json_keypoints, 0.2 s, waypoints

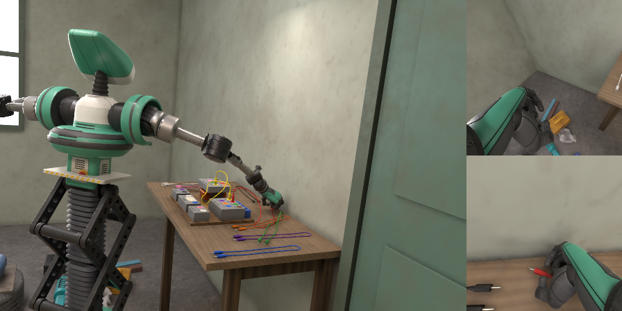R 526 -644 14, 46 13 -88, 27 -96 0, 10, tips 17 29 106, 17 65 108, 6 44 74, -10 40 66, -22 39 60. L 430 352 278, 7 -29 -95, -97 -25 0, 10, tips 18 -29 106, 18 -64 108, 6 -43 74, -10 -40 66, -21 -39 60. Base. Camera -1246 -998 545, 94 31 -16, 32 -94 9
{"right": {"points": [471.0, -659.1, 119.6, 522.3, -629.3, 14.2, 530.3, -658.3, 14.2], "thumb": [17.2, 29.3, 106.1], "index": [17.5, 65.1, 107.6], "middle": [6.2, 43.6, 74.4], "ring": [-9.9, 40.4, 66.1], "little": [-21.5, 38.8, 59.7]}, "left": {"points": [421.0, 387.1, 392.2, 415.5, 348.7, 277.7, 444.4, 356.1, 277.7], "thumb": [17.6, -29.1, 106.4], "index": [17.6, -64.4, 107.7], "middle": [6.2, -43.3, 74.1], "ring": [-9.6, -40.2, 66.3], "little": [-21.4, -39.1, 60.0]}, "base": [0.0, 0.0, 0.000]}

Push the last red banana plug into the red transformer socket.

{"right": {"points": [471.2, -659.5, 118.1, 522.6, -630.0, 12.7, 530.5, -659.0, 12.7], "thumb": [17.1, 29.3, 106.1], "middle": [6.1, 43.8, 74.6], "ring": [-10.0, 40.4, 65.9], "little": [-21.1, 39.2, 59.3]}, "left": {"points": [420.8, 387.2, 392.3, 415.2, 348.8, 277.7, 444.3, 356.2, 277.7], "thumb": [17.8, -29.1, 106.7], "index": [17.6, -64.5, 107.7], "middle": [6.1, -43.5, 73.6], "ring": [-9.7, -39.9, 65.6], "little": [-21.8, -39.1, 59.5]}, "base": [-0.1, 0.1, 0.000]}
